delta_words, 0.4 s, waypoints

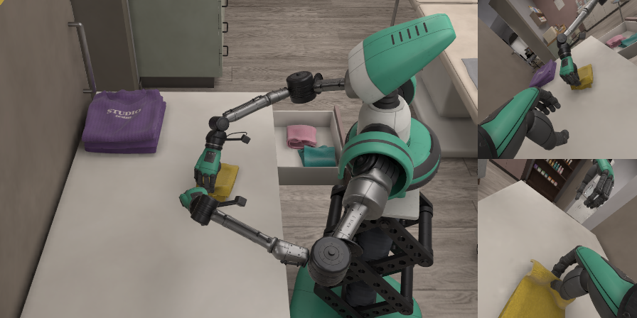R -83 1289 1287, -5 99 -10, -28 -11 -95, 4, tips 12 35 124, 22 53 125, 9 54 127, -13 49 122, -27 49 110. L -103 1163 1058, -6 98 20, 27 21 -94, 46, tips 15 -16 124, 21 -77 125, 4 -77 125, -13 -78 122, -27 -80 109. Base. Camera 2139, 1 67 74, 100 -1 0

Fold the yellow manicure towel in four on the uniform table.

R right 8 up 12 away 31 tipnear 9 tipleft 2 close 3t508541478i498479489m496486492r502493497l500500500 L right 0 close 1t500500500i500499500m500499500r500500500l500500500 B500500500
